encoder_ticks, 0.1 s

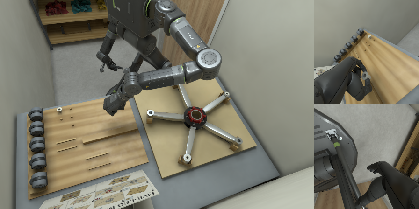R joints -21 5 -3 57 6 -65 60, -42 -210 488, -65 53 -54, 3 -69 -72, 96, tips 15 -12 123, 21 106 124, 4 106 125, -12 107 122, -28 104 102. L joints 86 76 -103 115 76 -45 5, 404 310 945, -7 11 -99, -79 60 12, 3, tips 18 -33 106, 19 -58 108, 7 -45 63, -10 -43 56, -22 -42 51. Torso joints 364. Base. Camera 687 720 1776, -46 -30 -84, -68 73 11
1810,2100,2014,2691,2119,1305,2734,96,15,-12,123,21,106,124,4,106,125,-12,107,122,-28,104,102,3028,2910,871,3356,2914,1538,2108,3,18,-33,106,19,-58,108,7,-45,63,-10,-43,56,-22,-42,51,364,0,0,2048

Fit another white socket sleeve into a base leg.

1811,2100,2014,2691,2120,1304,2734,96,15,-12,123,21,106,124,4,106,125,-13,107,122,-28,104,102,3028,3026,879,3371,3047,1517,1867,0,18,-39,104,20,-49,104,7,-44,63,-10,-43,56,-21,-42,51,364,0,0,2048
